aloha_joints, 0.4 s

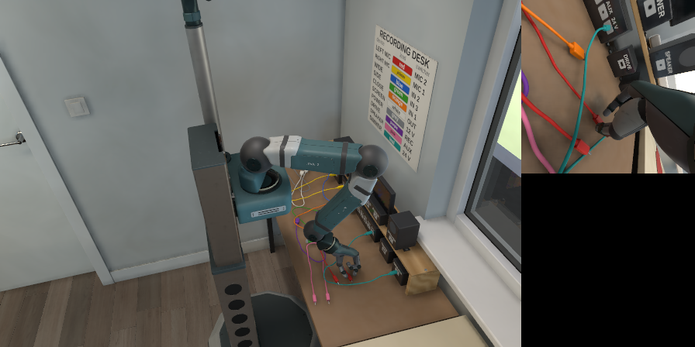R joints 26 83 131 -77 -37, 333 -141 23, 2 -41 -91, 100 4 0, 8, tips 15 30 125, 15 63 126, 7 43 74. Torso joints 772. Base. Camera -76 -1004 1219, 11 79 -60, 98 -20 -9
[0.451, 1.449, 2.288, -1.348, -0.637, 0.08, 0.015, 0.030, 0.125, 0.015, 0.063, 0.126, 0.007, 0.043, 0.074, 0.772, 0.000, 0.000, 0.000]

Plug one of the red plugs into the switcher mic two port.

[0.452, 1.477, 2.258, -1.347, -0.636, 0.06, 0.015, 0.033, 0.125, 0.016, 0.060, 0.126, 0.007, 0.043, 0.074, 0.772, 0.000, 0.000, 0.000]
